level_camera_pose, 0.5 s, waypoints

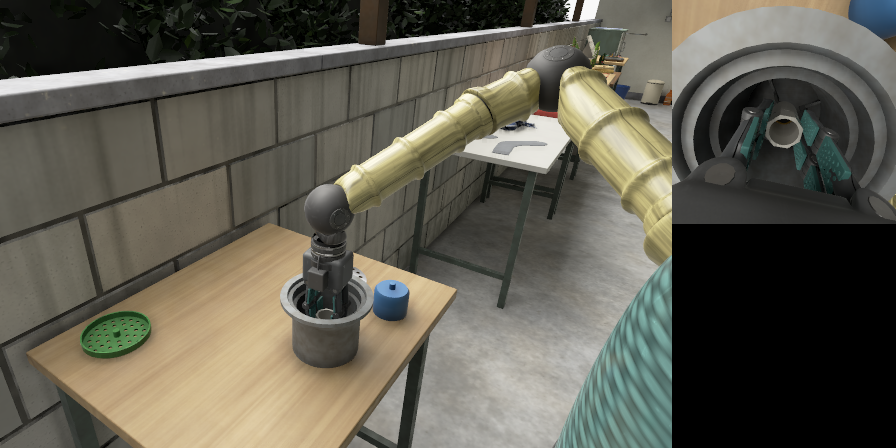R 1 555 709, 0 100 0, 90 0 -44, 38. Camera 622, 2 44 90, 100 -4 0
R500639427500600500590500456038

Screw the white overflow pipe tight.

R500639427500600499569500428056
